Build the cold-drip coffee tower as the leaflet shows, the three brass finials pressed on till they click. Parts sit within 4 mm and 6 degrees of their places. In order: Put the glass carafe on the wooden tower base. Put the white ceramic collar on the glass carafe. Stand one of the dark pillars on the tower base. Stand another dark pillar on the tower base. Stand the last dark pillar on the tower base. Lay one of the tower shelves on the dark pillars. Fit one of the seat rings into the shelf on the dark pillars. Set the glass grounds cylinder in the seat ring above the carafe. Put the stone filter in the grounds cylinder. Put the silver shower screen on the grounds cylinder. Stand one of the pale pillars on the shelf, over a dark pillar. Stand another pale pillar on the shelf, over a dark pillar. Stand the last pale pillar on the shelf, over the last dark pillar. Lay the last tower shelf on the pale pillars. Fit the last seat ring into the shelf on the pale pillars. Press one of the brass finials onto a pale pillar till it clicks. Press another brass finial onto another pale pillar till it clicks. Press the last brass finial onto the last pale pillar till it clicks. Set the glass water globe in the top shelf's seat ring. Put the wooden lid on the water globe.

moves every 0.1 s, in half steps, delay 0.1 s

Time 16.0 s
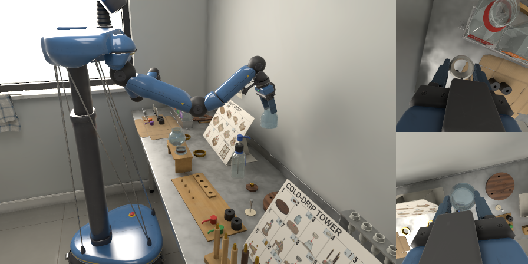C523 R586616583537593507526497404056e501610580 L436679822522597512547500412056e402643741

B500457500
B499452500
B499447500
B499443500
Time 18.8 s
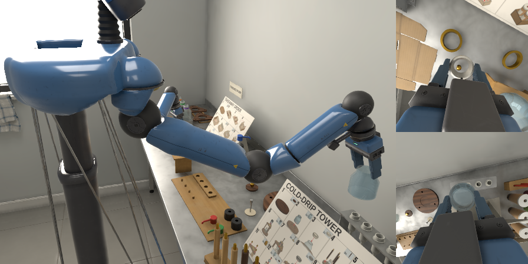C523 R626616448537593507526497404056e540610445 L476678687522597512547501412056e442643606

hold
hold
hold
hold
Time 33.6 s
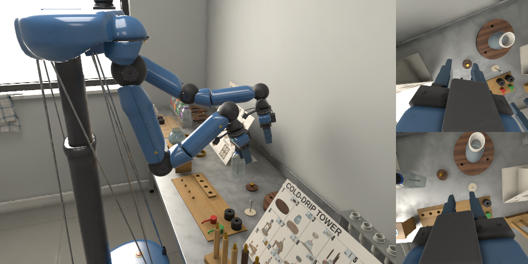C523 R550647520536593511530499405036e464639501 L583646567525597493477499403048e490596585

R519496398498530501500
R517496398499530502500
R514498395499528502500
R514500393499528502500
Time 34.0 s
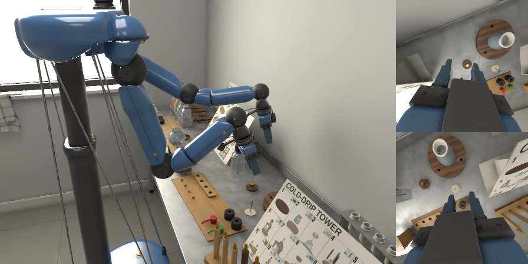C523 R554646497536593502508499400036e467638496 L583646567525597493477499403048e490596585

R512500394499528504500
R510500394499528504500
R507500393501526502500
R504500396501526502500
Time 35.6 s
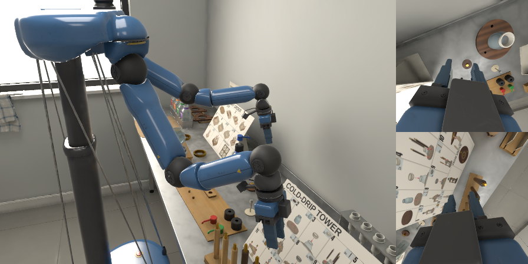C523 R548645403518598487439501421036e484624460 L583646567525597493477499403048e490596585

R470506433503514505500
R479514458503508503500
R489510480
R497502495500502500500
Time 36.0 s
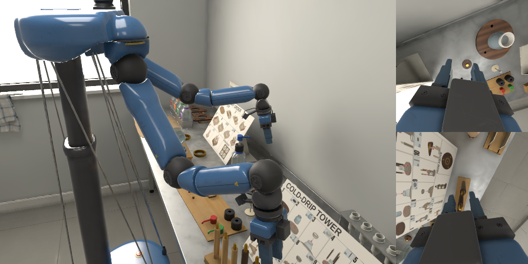C523 R542647390513598489432501427036e484619452 L583646567525597493477499403048e490596585

hold
hold
R503518503498500501500
R503536505
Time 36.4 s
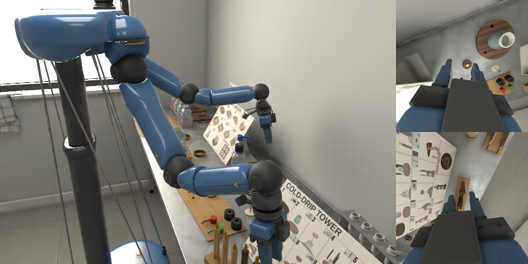C523 R542647390513598488431501427036e484619451 L583646567525597493477499403048e490596585

R501544504501498502500
R500544500
R500546500
R500544500
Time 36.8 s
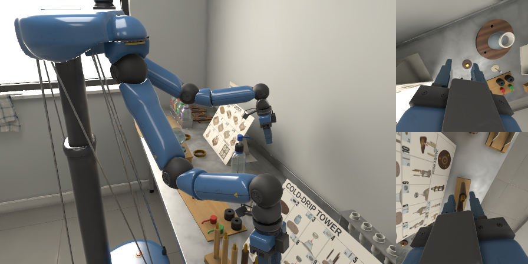C523 R542657390512599488432500427036e483620453 L583646567525597493477499403048e490596585

R500536500
R500528500
R501516502
hold
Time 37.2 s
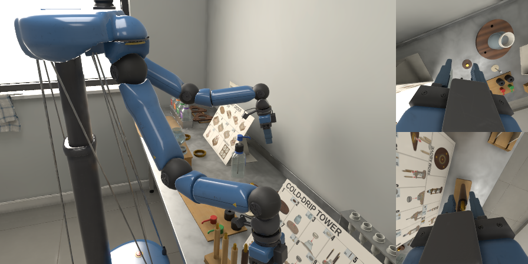C523 R542665390512599488432500427036e481622454 L583646567525597493477499403048e490596585

R498500501
R498500501500500500465
hold
hold
hold
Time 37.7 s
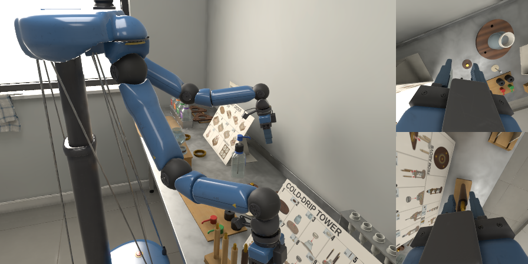C523 R542665391512599488432500427036e481622455 L583646567525597493477499403048e490596585

hold
hold
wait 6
R500478500
R500454500
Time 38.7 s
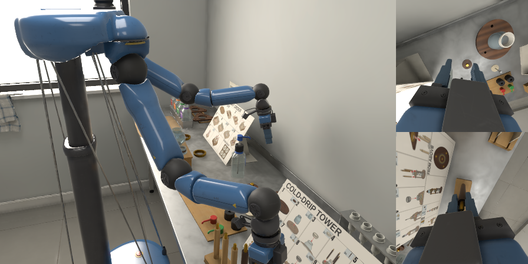C523 R542665391512599488432500427019e481622455 L583646567525597493477499403048e490596585

R503438497498500499500
R509432494495500497500
R520416489492500494500
R531404486489498488500
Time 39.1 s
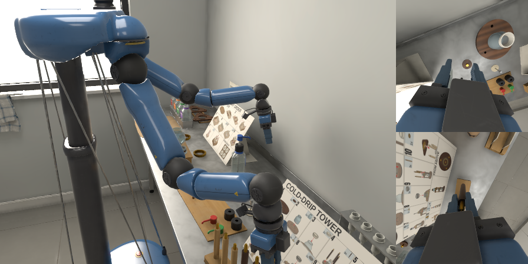C523 R543653390514598486432499427019e483620453 L583646567525597493477499403048e490596585

R541398489486494487500
R544398501486494485500
R545398513485492483500
R548402525486490485500
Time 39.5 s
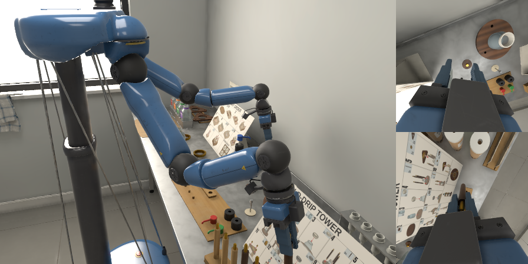C523 R552631388523595478434499425019e489615450 L583646567525597493477499403048e490596585

R548408535486490485500
R551414545487488483500
R552422557488486485500
R552428567490484486500
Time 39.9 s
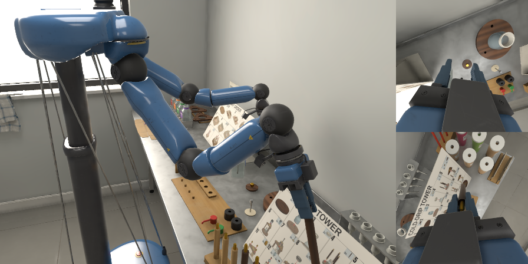C523 R563611395537588470440498420019e495611452 L583646567525597493477499403048e490596585

R551442578493484487500
R553456585493484487500
R553470592496482491500
R552486596498482494500
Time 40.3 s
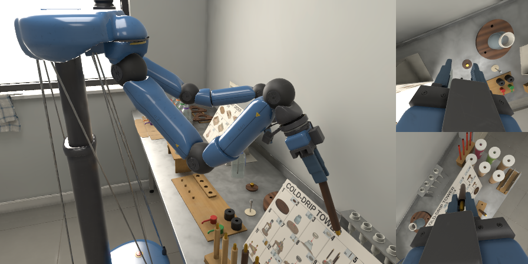C523 R575598412549582469450497413019e501609459 L583646567525597493477499403048e490596585

R550502597501482498500
R546516598504482501500
R542530597505482505500
R539542593504484509500
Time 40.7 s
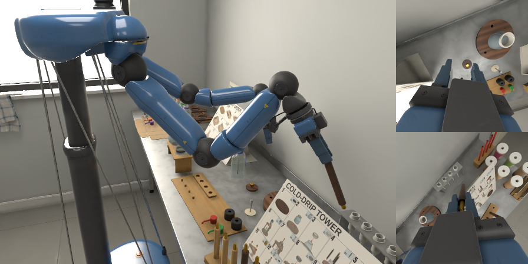C523 R586598434554581477462499407019e506610468 L583646567525597493477499403048e490596585

R534552590505486511500
R529558588505486511500
R522564585505486513500
R517570580506486515500
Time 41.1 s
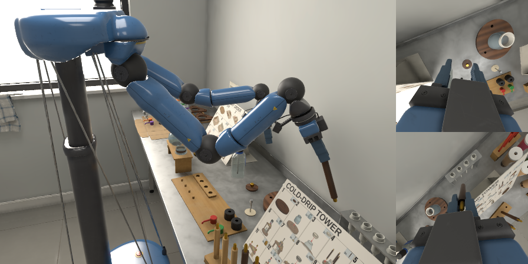C523 R594609454550586486473500404019e507612478 L583646567525597493477499403048e490596585

R512574578506488517500
R507576577505488517500
R501580574503488518500
R496582571503488520500
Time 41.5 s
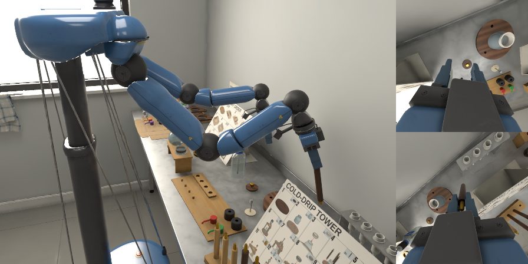C523 R597626472539592494483501401019e507614486 L583646567525597493477499403048e490596585

R491582570503488520500
R487582569503488518500
R483582569500486516500
R484574566500486515500
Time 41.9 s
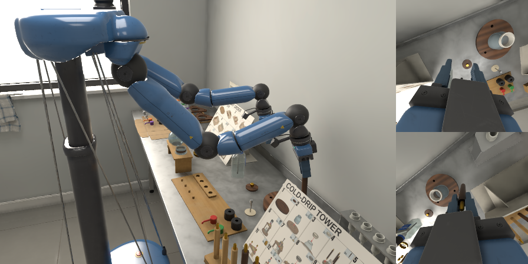C523 R596645488525597499492501400019e506616492 L583646567525597493477499403048e490596585

R488554557501486510500
R495534543499488504500
R498516523
hold
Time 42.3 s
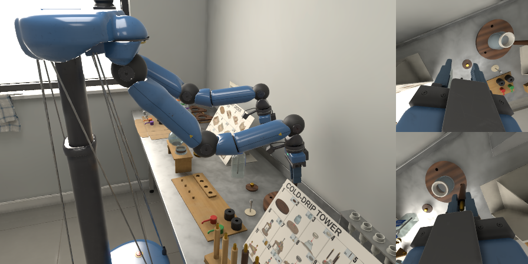C523 R593658500517599500502500400019e505617498 L583646567525597493477499403048e490596585

R500498500
hold
R500500500
R498512501
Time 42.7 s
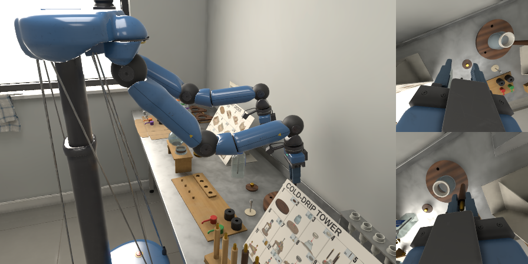C523 R593658501517599500503500400019e505617498 L583646567525597493477499403048e490596585

R496526501501498498500
R498526501
R498520501
R498530501
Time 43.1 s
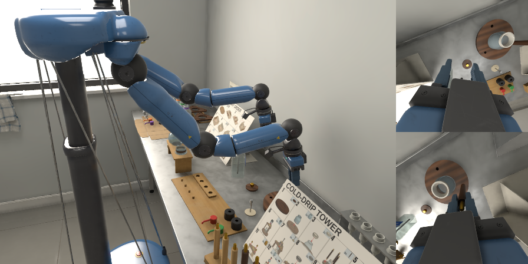C523 R593661501518598501504500400019e504618498 L583646567525597493477499403048e490595585

R500540500
R500542500
hold
hold
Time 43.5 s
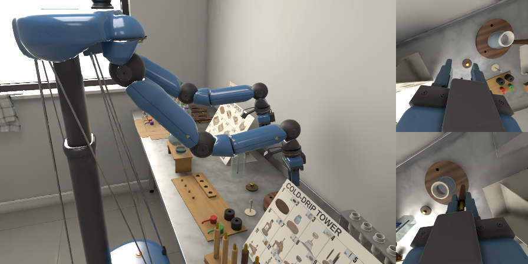C523 R593662501520598500504500400019e503618498 L581646567525597493477499403048e490595585

hold
R498522501
R498506501
R498490501
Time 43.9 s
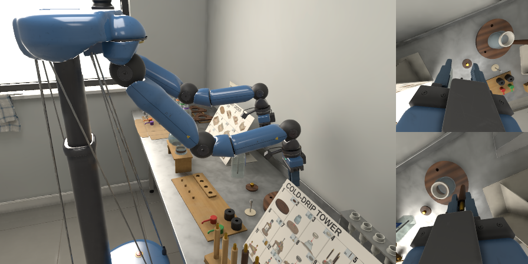C523 R593662501520598500504499400019e503618498 L582646567525597493477499403048e490596585

R498478501
R498476501
hold
hold
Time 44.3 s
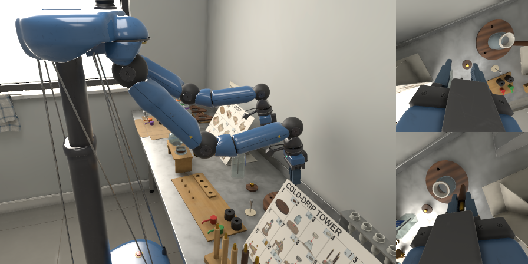C523 R593659501518598501504500400019e504618498 L583646567524597493477499403048e490596585

R500498500
hold
hold
R502500499
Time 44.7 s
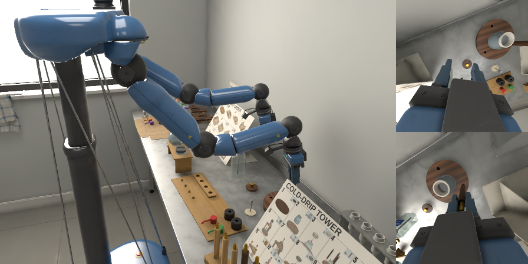C523 R593659501518598501504500400019e504618498 L583646567525597493477499403048e490596585

hold
R499498498
hold
hold
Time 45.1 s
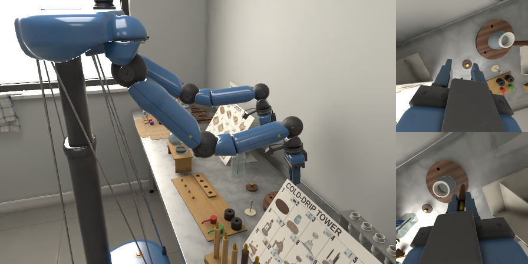C523 R593659501518598501504500400019e504617498 L583646567525597493477499403048e490596585

hold
R498510501499500498500
R498520501
R498522501499500498500
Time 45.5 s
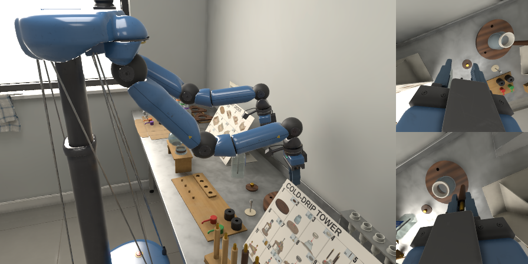C523 R593661501519598501504500400019e504618498 L583646567524597493477499403048e490596585

R498520501
R498520501
R498518501
R500512500
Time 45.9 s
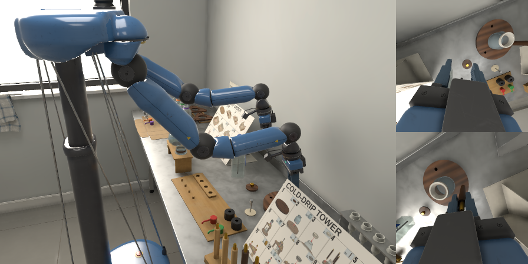C523 R593665501519598500504500400019e503619498 L583646567525597493477499403048e490596585

hold
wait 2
R500502500500500500515
hold
hold
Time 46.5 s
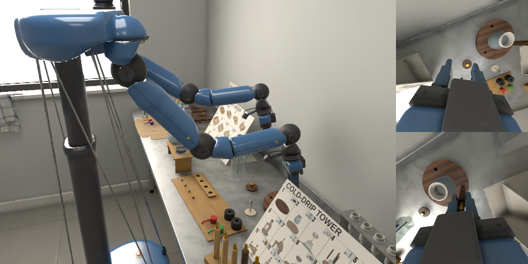C523 R593666501520598500504500400019e502619498 L583646567525597493477499403048e490596585

hold
hold
hold
R500496500
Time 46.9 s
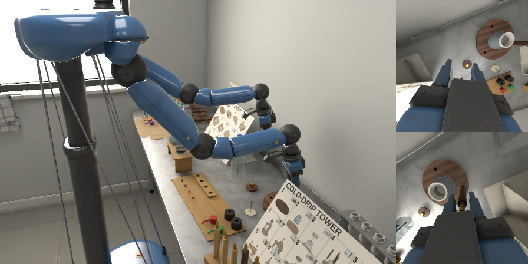C523 R593667501520598500504500400034e502619498 L583646567525597493477499403048e490596585

R498476501
R500450500
R504426499
R505410495501502498500
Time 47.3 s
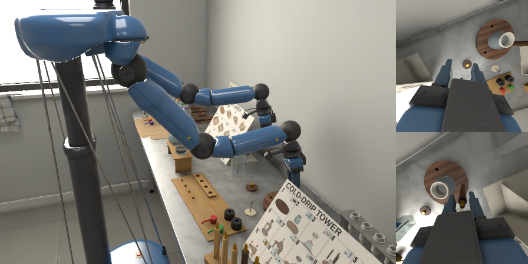C523 R593661501520598500504500400034e503619498 L583646567525597493477499403048e490596585

R507406478500506494500
R506410459499510490500
R500422438498516486500
R493436423500520485500
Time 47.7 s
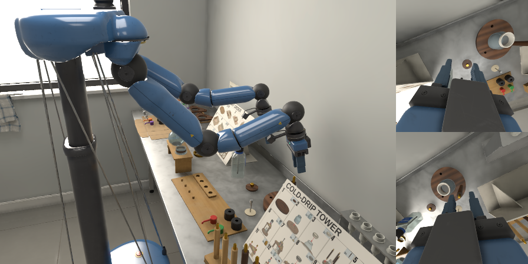C523 R595641496525597500499500400034e506615496 L583646567525597493477499403048e490596585

R484450413500522485500
R476460407499522488500
R470470407497524490500
R465478406497524490500
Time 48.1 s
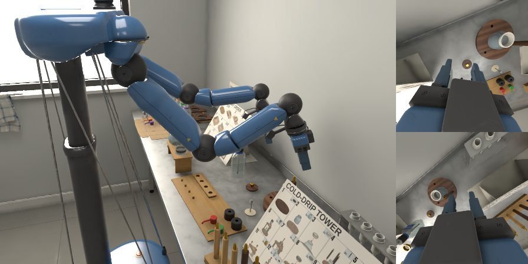C523 R591629478535594495483501401034e504617489 L583646567525597493477499403048e490596585

R461486405497526490500
R457492406498526492500
R452498409498526494500
R450502410498526494500
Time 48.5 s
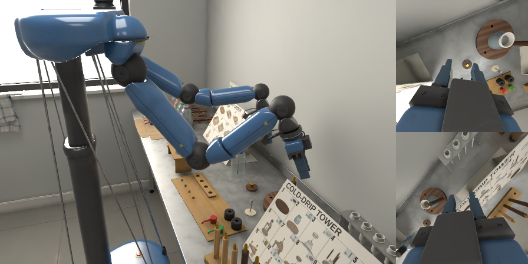C523 R583626457539591486465501407034e498621481 L583646567525597493477499403048e490596585

R446508413499526496500
R443512416499526498500
R439516417498526501500
R438520419498528501500
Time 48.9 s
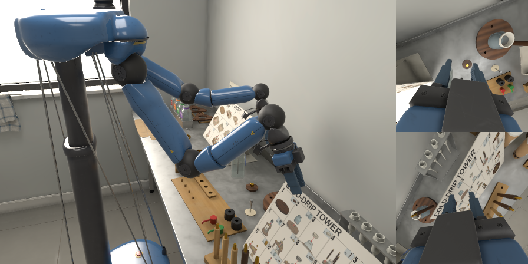C523 R571627437539590478447502415034e491625475 L583646567525597493477499403048e490596585

R435526424500528500500
R433530426502526501500
R432534429503526503500
R431538431502526506500
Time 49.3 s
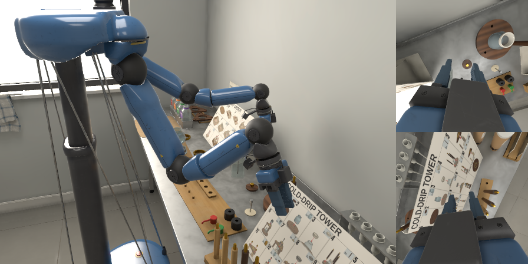C523 R556633420533590471430502428034e483628471 L583646567525597493477499403048e490596585

R430542438502524506500
R434542445503522505500
R448538458505518505500
R464528474503512505500
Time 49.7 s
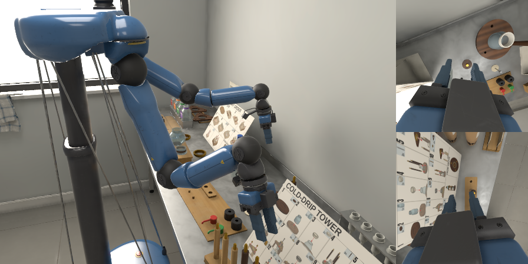C523 R541642406524592468418501443034e475631468 L583646567525597493477499403048e490596585

R481514489501506504500
hold
hold
hold
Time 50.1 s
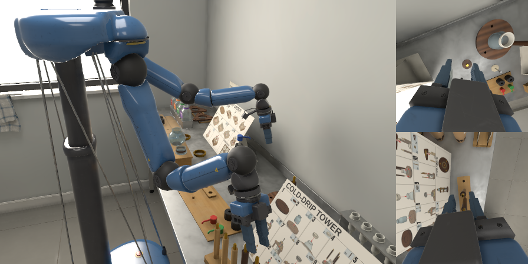C523 R536646402520593468415500447034e473631468 L583646567525597493477499403048e490596585

hold
hold
R498498499
hold
hold
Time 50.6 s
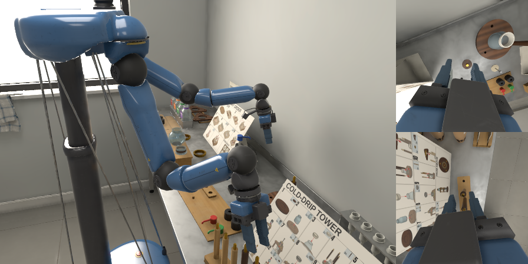C523 R536646402520593468415500447034e473631468 L583646567525597493477499403048e490596585

hold
R502518499
R503538497
R503546497
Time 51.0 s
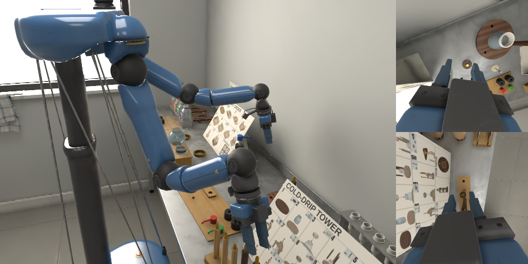C523 R536649402520593468415500447034e473632468 L583646567525597493477499403048e490596585

R502546499
R500546500
R498542501
R498536501
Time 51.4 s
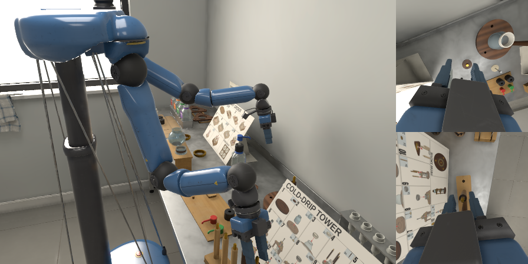C523 R537659401520593468415500447034e470633470 L583646567525597493477499403048e490596585

R500530500
R500516500
R500504500
hold
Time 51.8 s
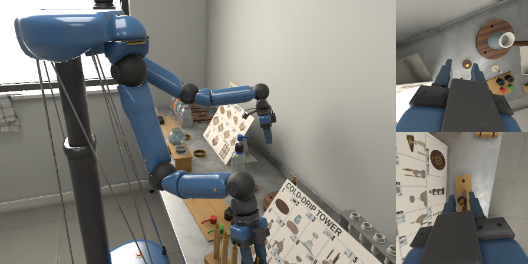C523 R537665401520593468415500447034e469634472 L583646567525597493477499403048e490596585

R500498500500500500466
hold
R498500501
hold
hold
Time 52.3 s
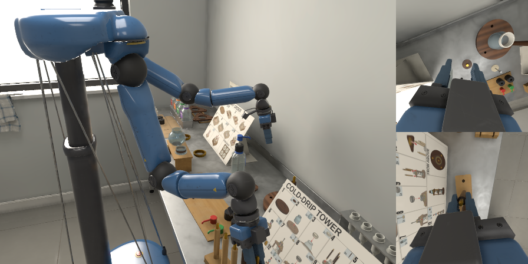C523 R537664402520593468415500447019e469634472 L583646567525597493477499403048e490596585

R500500500
hold
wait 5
R500478500
R500456500
